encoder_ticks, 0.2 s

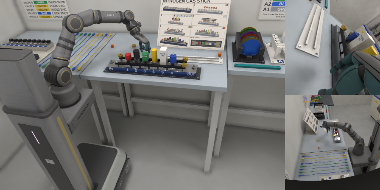R joints 13 35 -29 75 -22 70 90, 421 -350 908, 0 0 -100, -49 -87 0, 25, tips 12 13 104, 13 66 106, 5 36 62. Torso joints 428. Base. Camera -700 -709 1509, 74 27 -62, 27 -96 -9
2191,2443,1717,2900,1798,2847,3070,25,12,13,104,13,66,106,5,36,62,428,0,0,2048

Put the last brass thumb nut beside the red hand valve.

2166,2378,1753,2993,1755,2706,2948,26,13,13,104,13,66,106,5,36,62,428,0,0,2048
